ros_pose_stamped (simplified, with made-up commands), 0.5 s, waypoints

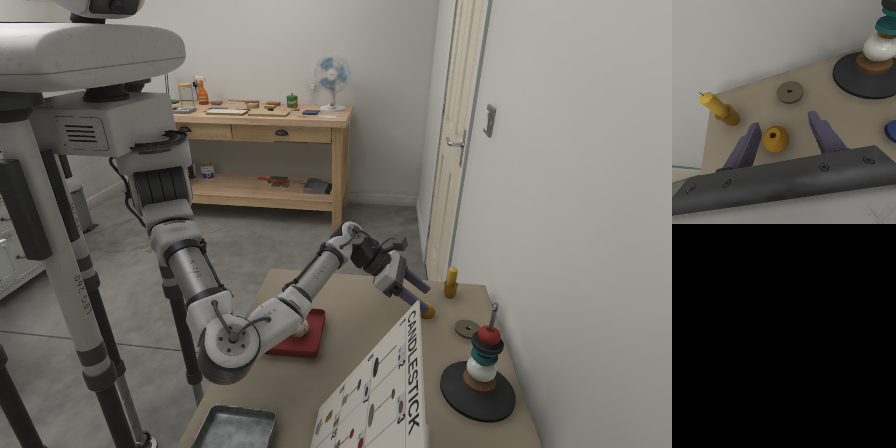R 792 74 65, 81 -9 -57, -10 -99 1, 66. Base. Camera 695 -685 617, -13 89 -44, 99 14 0
pose: {position: {x: 0.7925, y: 0.0742, z: 0.0646}, orientation: {x: 0.886, y: -0.043, z: 0.461, w: 0.027}}
gripper: {position: 0.0656}
base: {forward: 0.0000, left: 0.0000, turn_left: 0.000}

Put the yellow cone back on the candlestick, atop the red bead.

pose: {position: {x: 0.7868, y: 0.0989, z: 0.0518}, orientation: {x: 0.887, y: -0.033, z: 0.461, w: 0.021}}
base: {forward: -0.0001, left: 0.0000, turn_left: 0.000}
